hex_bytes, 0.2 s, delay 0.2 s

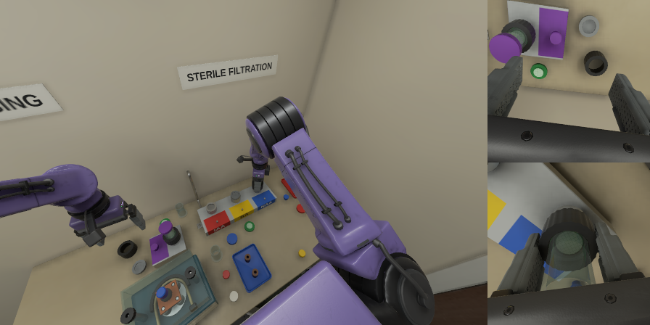R 68 612 501, 1 100 0, 14 0 99, 55. L -349 463 202, 0 100 0, -90 0 -43, 94. Base. Camera 695, 0 69 73, 100 0 0

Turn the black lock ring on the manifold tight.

8008008008008008007CB800800800800800800000800800800
